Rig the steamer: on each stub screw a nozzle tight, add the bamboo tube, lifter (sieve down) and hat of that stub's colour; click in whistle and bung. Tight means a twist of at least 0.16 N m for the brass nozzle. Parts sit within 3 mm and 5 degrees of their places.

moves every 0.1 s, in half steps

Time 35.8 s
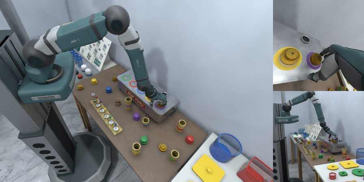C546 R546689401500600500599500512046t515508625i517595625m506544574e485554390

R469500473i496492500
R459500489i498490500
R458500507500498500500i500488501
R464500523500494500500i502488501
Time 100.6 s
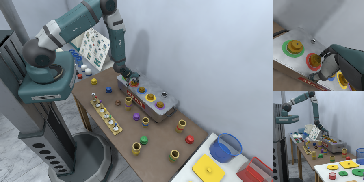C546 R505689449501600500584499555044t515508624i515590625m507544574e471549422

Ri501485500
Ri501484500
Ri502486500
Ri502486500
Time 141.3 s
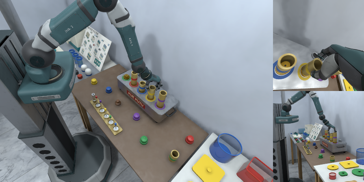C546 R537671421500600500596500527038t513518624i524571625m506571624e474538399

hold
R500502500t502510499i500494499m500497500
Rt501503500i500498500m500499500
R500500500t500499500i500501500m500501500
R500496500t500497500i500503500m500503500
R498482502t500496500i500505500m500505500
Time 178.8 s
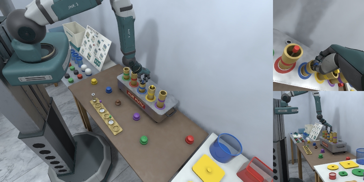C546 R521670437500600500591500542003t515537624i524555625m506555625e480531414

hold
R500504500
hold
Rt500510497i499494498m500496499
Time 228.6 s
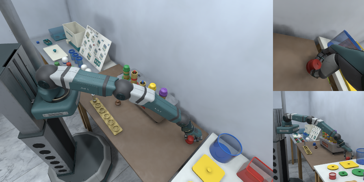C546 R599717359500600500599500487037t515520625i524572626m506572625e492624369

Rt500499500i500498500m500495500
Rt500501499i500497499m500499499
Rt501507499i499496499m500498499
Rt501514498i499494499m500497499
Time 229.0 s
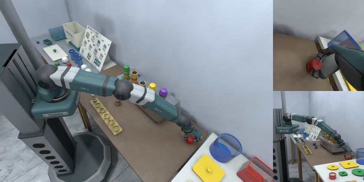C546 R599717359500600500599500487035t515520624i524570626m506570625e492624369

Rt501516497i499493498m500495498
R500488500i499492498
R500470500i499491498m500494498
R500440502
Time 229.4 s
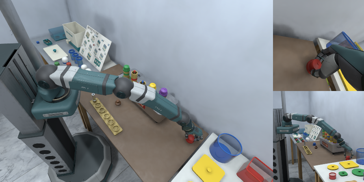C546 R599714359500600500599500487033t515522624i524570626m506570625e492620369

R497412503
R495396505500498500500
R490392508
R487392514
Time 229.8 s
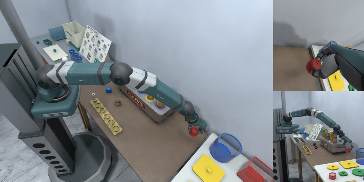C546 R597691361501600500599499488033t515522624i524570626m506570625e490601370

R482394519500498502500
R477396524500496502500
R471398529500496500500
R463404537500496500500
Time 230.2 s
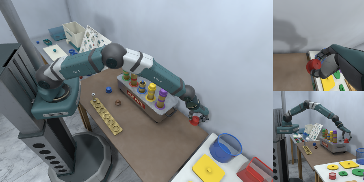C546 R592669366501600500600499490033t515522624i524570626m506570625e484581372

R458410544500494502500
R452418551500492502500
R445428558500492502500
R439438565500490502500
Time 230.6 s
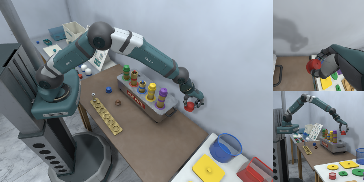C546 R581652377501600500600499496033t515522624i524570626m506570625e473564377

R434448570500488502500
R431460575500488502500
R428470577502488502500
R426480578500486500500
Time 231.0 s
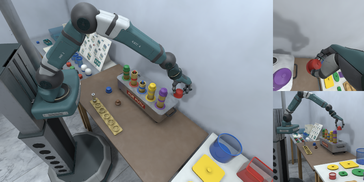C546 R566644393500600500600500506033t515522624i524570626m506570625e460552382

R423488582500484500500
R423494582500484502500
R425500582502484502500
R425504582502482502500
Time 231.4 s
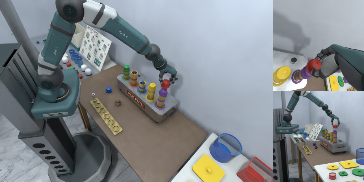C546 R549643409500600500598500518033t515522624i524570626m506570625e449544387

R423504584500482502500
R423504584500480502500
R423504582500480500500
R423504582500480500500
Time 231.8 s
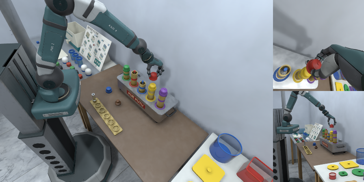C546 R533644426500600500595500532033t515522624i524570626m506570625e440540390

R423504584502478500500
R423504584500478502500
R423504584500478502500
R423512582502478500500
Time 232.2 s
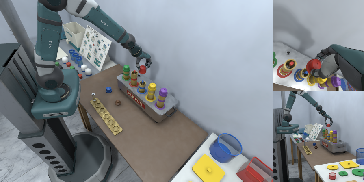C546 R519644441500600499589500546033t515522624i524570626m506570625e432538393

R426522578502478500500
R444530560500482502500t502514497
R468534536500490502500
R486524517502496500500
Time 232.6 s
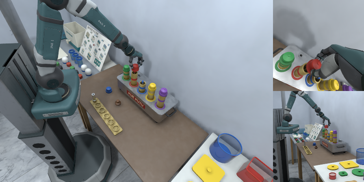C546 R508650452500600499583500556033t515522624i524570626m506570625e432538396

hold
R497500503
hold
hold
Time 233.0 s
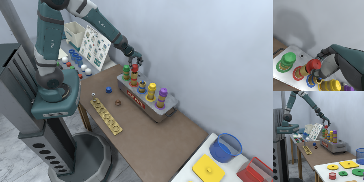C546 R507651453500600500582500557033t515522624i524570626m506570625e432539397

R502514500
R500532502
R500538502
R500532500
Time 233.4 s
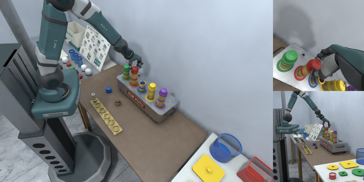C546 R507657454500600500582500557033t515522624i524570626m506570625e435540399

R500524498
R500520498
R500514500
hold
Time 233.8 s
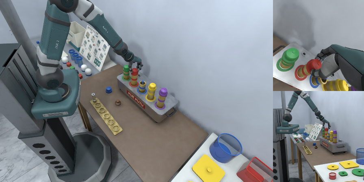C546 R507661454500600500582500557033t515521624i524570626m506570625e438541401

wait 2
Rt501509499i499494499m500497500
R500502500t500502500i500499500m500499500
R500500500t500498500i500502500m500501500
R500498500t500497500i500504500m500504500
R498482498t500494500i500508500m500507500
R498464500t500491500i500510500m500510500
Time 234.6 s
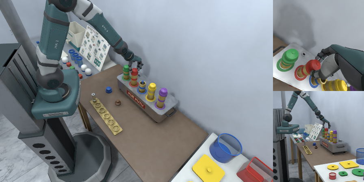C546 R507658454500600500582500557044t515517624i524576626m506575625e437541400

R492448500500498500500t500495500i500507500
R477446503500496500500m500504500
R445470509500490500500i499500500
R413502516500484502500
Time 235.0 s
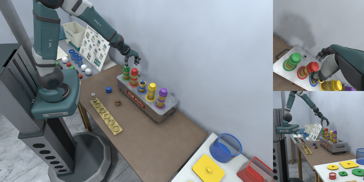C546 R501650454500600500580500560053t515513624i524581626m506581625e428537396

R396520519500480502500
R393526520500478500500
R396536519500478500500
R400548519500478502500
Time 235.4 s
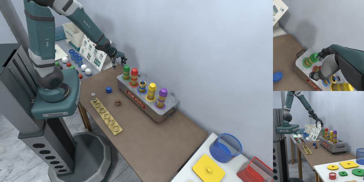C546 R479655458501600500570500571053t515513624i523581626m506581625e422536394

R410566520500480502500
R423582516500482500500
R438594513502486500500
R450602512502488502500
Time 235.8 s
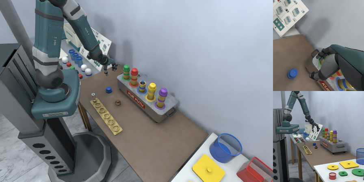C546 R462675461500600500559500581053t515513624i523581626m506581625e427539406

R465606509500492502500
R474608505500494500500
R483608504502496500500
R487602503
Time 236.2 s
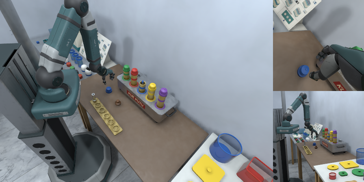C546 R458695462500600500556500583053t515513624i523581626m506581625e439555427

R494580501500498500500
R498552500
R498526500
hold
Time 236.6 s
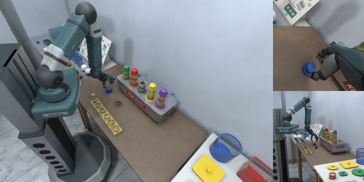C546 R457708462500600500555500584053t515513624i523581626m506581625e445567437

hold
hold
hold
R502524498t500505500i500495500m500495500
R502546498
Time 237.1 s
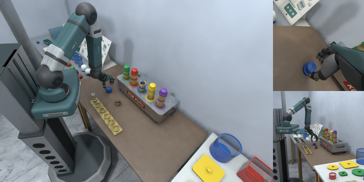C546 R457710462500600500555500583051t515513624i523580626m506580625e446569438

R502544500t500505500i500495500m500495500
R500530500t500504500i500494500m500495500
R498514498t500504500i500494500m500495500
Rt500504500i500494500m500495500
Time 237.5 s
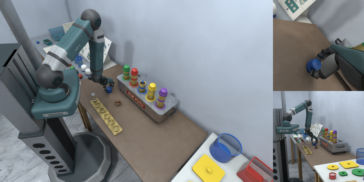C546 R457717462500600500555500583039t515519625i523572626m506573625e448576442

R500500500t500504500i500493500m500495500
Rt500499500i500499499m500495500
Rt500505499i500497499m500499499
Rt501511498i500495499m500498499
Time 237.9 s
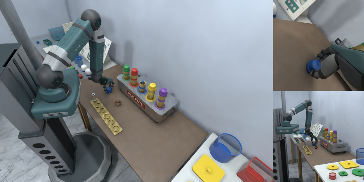C546 R457717462500600500555500583036t515518625i524570625m506569625e448576442

R500498500t501512498
R502484500i499495499m500497499
R502464500i499494499m500495499
R500436498t501510498i499493498
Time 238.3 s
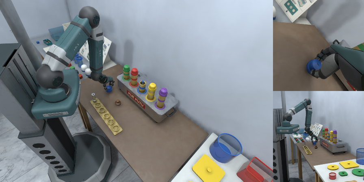C546 R457711462500600500555500583034t515521624i524570626m506570625e447572440

R502412498500502500500t501511498
R507398497
R511396496500504500500t501512498
R514396493500504500500t501514497i499493498m500495498
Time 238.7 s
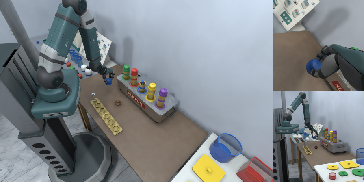C546 R458693462500600500556500583034t515521624i524569625m506570625e438553425

R518398492500506500500m500494498
R524400491500508500500t502514497
R531400488500510500500
R540404484498512500500
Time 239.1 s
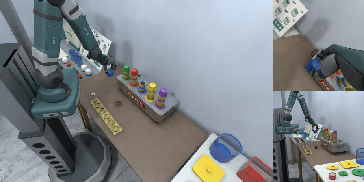C546 R464668459500600501562499579034t515521624i524569625m506570625e426539404

R549408482498514500500
R560418478498516500500
R569426474500518500500
R580438468500522500500
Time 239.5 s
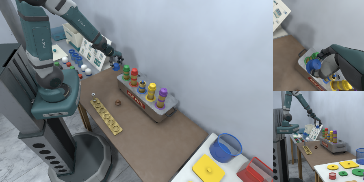C546 R477651455500600500571500570034t515521624i524569625m506570625e417534390

R590452464500524500500
R596466461498524500500
R599476460498522500500
R601486458500522498500
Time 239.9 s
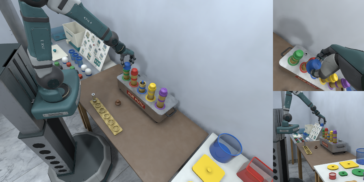C546 R497644447499600500582501557034t515521624i524569625m506570625e419534389

R603494459500522498500
R601512460500520498500
R594532461498518500500
R575558467498512500500
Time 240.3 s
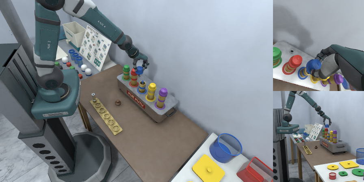C546 R514646440499600500589501546034t515521624i524569625m506570625e431537392

R552574476500508498500
R530568486
R512550492500502498500
R503526497
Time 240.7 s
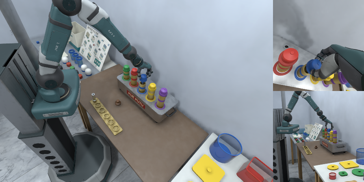C546 R522659437500600500591501542034t515521624i524569625m506570625e442542396

hold
hold
hold
R500520500
R498538502
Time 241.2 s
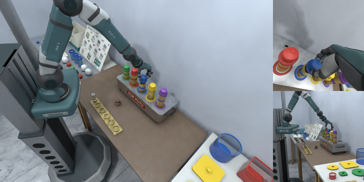C546 R522662437500600500591500542034t515521624i524569625m506570625e444543397

R500538502
R500528500
R500522500
R500520500
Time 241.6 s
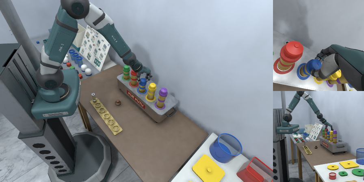C546 R522669437500600500591500542034t515521624i524569625m506570625e449546399

R500512500
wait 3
Rt501507499i499496499m500497499
R498502500t500501500i500500501m500499500
R498500500t500498500i500502500m500502500
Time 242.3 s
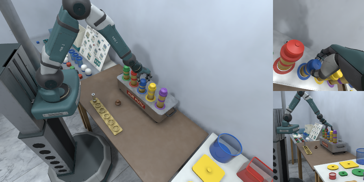C546 R522670437500600500591500542035t515520624i524571626m506570625e449547400

Rt500496500i500504500m500504500
R500500500t500491500i500510499m500510500
Ri500510500m500510500
Rt500496500i500506500m500507500
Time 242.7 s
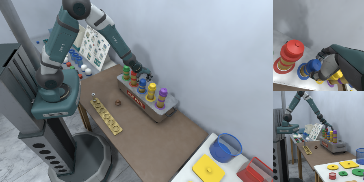C546 R522670437500600500591500542051t515513624i524579625m506579625e449547400

Rm500502500
hold
R500494498
R500486498e500486500
R500476500i499500500e502474500
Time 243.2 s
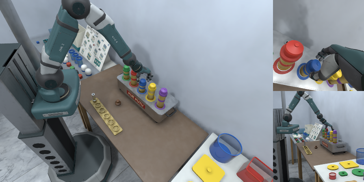C546 R522668437500600500591500542053t515512624i524581625m506581625e449545399

R500466500e502464500
R500458500e498460500
R500450500e495454497
R500448500e495454497
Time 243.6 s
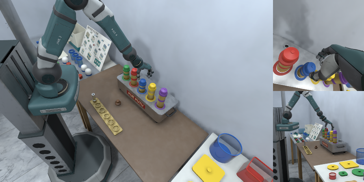C546 R522659437500600500591500542053t515512624i523581625m506581625e448537399

R500454500e496456499
R500458500e500458500
R500460500e500458500
R500462500e502460500
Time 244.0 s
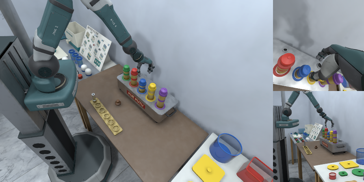C546 R522651437500600500591500542053t515512624i523581625m506581625e448527399

R500460500e500460500
R500460500e500460500
R500458500e498458500
R500460500e500460500
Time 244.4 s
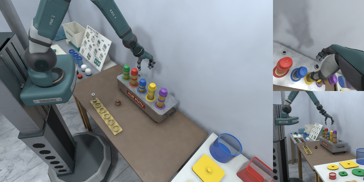C546 R522641437500600500591500542053t515512624i523581625m506581625e448519399

R500462500e502460500
R500460500e502458500
R500458500e500456500
R500458500e500458500
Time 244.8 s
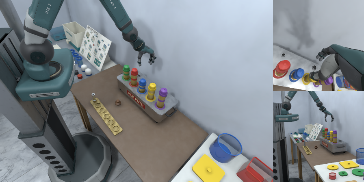C546 R522633437500600500591500542053t515512624i523581625m506581625e448510399

R500458500e500458500
R500456500e500458500
R500458500e500458500
R500460498e500460500
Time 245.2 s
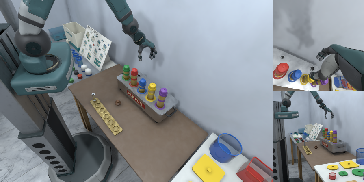C546 R522623437500600500591500542053t515512624i523581625m506581625e448501399

R500460498e500460500
R500460500e500460500
R500464500e502462500
R500472500e507466504
